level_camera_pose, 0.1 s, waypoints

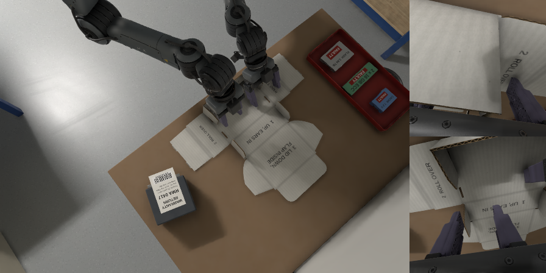R 81 830 266, 23 95 -20, 76 -5 65, 46. L 208 918 375, 35 84 -41, 76 0 65, 94. Base. Camera 939, 0 97 24, 100 0 0
R520707317523595480576495565046 L552730344535584459576500565094 B500500500

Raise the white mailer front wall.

R525710299519597483576496565046 L551733345535585461577498564094
